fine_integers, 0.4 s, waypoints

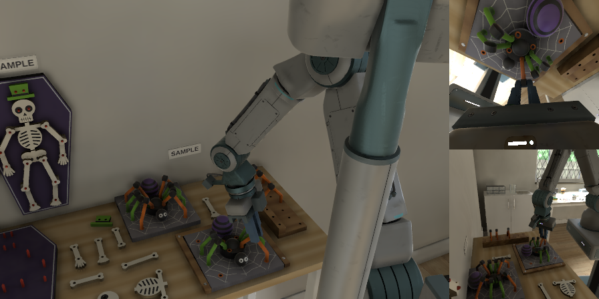R 390 119 87, -17 -27 -95, 82 -57 1, 13. Base. Camera -430 365 846, 83 -17 -52, -18 -98 2
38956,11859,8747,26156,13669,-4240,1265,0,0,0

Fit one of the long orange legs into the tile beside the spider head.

38958,11864,8507,26158,13672,-4236,0,-22,1,0
